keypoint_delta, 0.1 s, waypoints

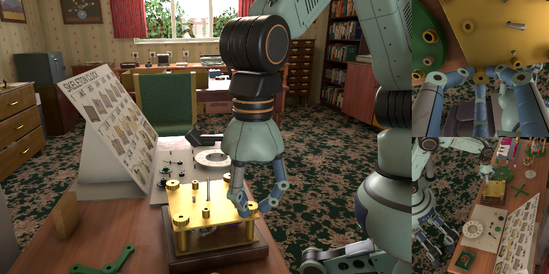R 67 265 416, 0 100 0, 60 0 80, 22, tips 0 -19 147, 17 8 147, -17 10 146. Base. Camera 360, -1 33 94, 100 2 0

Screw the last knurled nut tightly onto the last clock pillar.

R501500500504499487495499514t500494499i504504499m495503500 B500500500
